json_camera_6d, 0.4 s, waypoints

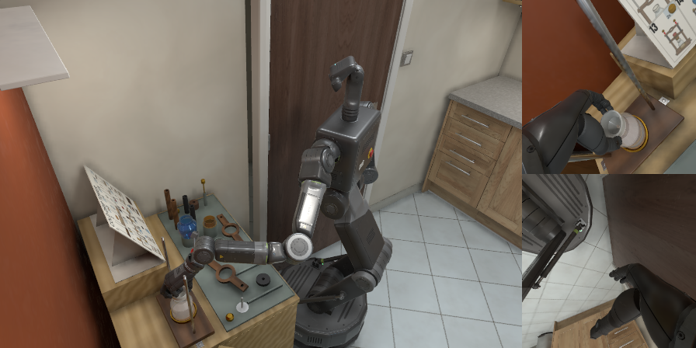R 358 155 2046, 90 39 18, -32 34 88, 96, tips 15 -12 123, 21 106 124, 4 106 125, -13 107 122, -28 104 102. L -286 411 1351, 0 80 60, 96 -17 23, 49, tips 15 -14 124, 24 -78 125, 6 -78 125, -10 -42 56, -22 -42 51. Base. Camera 2055, 0 -80 -59
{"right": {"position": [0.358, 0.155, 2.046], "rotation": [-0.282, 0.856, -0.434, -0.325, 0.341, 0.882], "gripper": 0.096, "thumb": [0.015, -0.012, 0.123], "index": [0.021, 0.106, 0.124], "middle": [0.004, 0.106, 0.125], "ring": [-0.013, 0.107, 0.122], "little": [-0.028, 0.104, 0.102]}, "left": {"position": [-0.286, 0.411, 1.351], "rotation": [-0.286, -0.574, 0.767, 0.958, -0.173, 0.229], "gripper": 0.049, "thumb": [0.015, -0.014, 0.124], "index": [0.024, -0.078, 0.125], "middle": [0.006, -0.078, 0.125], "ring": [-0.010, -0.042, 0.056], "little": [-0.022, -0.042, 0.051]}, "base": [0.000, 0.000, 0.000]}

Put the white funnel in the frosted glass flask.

{"right": {"position": [0.358, 0.155, 2.046], "rotation": [-0.281, 0.855, -0.435, -0.324, 0.342, 0.882], "gripper": 0.096, "thumb": [0.015, -0.012, 0.123], "index": [0.021, 0.106, 0.124], "middle": [0.004, 0.106, 0.125], "ring": [-0.013, 0.107, 0.122], "little": [-0.028, 0.104, 0.102]}, "left": {"position": [-0.286, 0.419, 1.357], "rotation": [-0.286, -0.574, 0.767, 0.958, -0.171, 0.230], "gripper": 0.034, "thumb": [0.017, -0.033, 0.121], "index": [0.023, -0.069, 0.124], "middle": [0.006, -0.069, 0.123], "ring": [-0.010, -0.042, 0.057], "little": [-0.021, -0.041, 0.052]}, "base": [0.000, 0.000, 0.000]}
